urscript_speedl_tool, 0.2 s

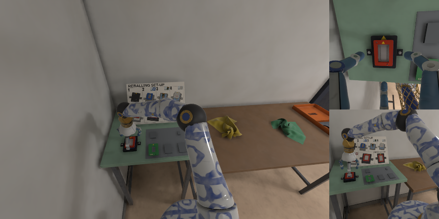R -210 629 509, -10 99 13, 90 15 -42, 101, tips 0 -58 146, 51 29 146, -51 30 146. Base. Camera 708, 0 62 78, 100 0 0

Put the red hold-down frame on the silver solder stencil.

speedl(in_tool([-0.022, 0.031, -0.085, 0.58, 0.30, 0.00]), a=5)
rq_move(75)
set_thumb([0.000, 0.000, 0.000])
set_index([0.000, 0.000, 0.000])
set_middle([0.000, 0.000, 0.000])
set_base([0.000, 0.000, 0.00])
